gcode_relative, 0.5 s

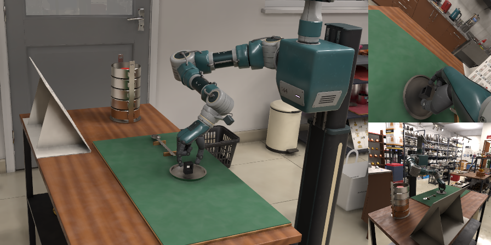R 461 -16 56, 0 0 -100, 100 -2 0, 27, tips 15 18 124, 15 76 125, 6 44 75, -10 40 66, -22 39 60. Base. Camera 1129 1317 737, -41 -85 -34, -91 41 5

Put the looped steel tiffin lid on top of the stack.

G91 G1 X0.1 Y0.1 Z-5.3 A0.0 B0.0 C0.0 S21.2
M100 (thumb) -0.1 5.5 0.0
M100 (index) -0.1 -5.1 0.0
